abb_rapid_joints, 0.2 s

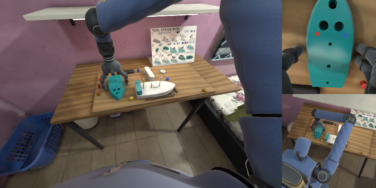R joints 120 1 -108 106 -65 24 87, 608 198 41, -1 0 -100, -31 95 0, 123, tips 0 -73 176, 15 72 178, -15 72 178. Torso joints 465. Base. Head 3 48. Camera 135 2 479, 67 3 -75, 5 -100 0
MoveAbsJ [120.3,1.2,-108.5,105.9,-64.7,24.5,86.9], vmax, fine, tool0;
g_MoveTo 123.0;
Set_thumb [0.0,-73.4,176.4];
Set_index [15.2,72.1,178.0];
Set_middle [-15.2,72.1,178.0];
Set_torso [465.4];
Set_base [0.0,0.0,0.0];
Set_head [2.6,47.9];

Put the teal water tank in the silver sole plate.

MoveAbsJ [120.2,1.3,-108.5,105.9,-64.6,24.3,86.9], vmax, fine, tool0;
g_MoveTo 121.2;
Set_thumb [0.0,-70.5,176.3];
Set_index [15.2,70.2,177.9];
Set_middle [-15.2,70.3,178.0];
Set_base [0.0,0.1,0.0];
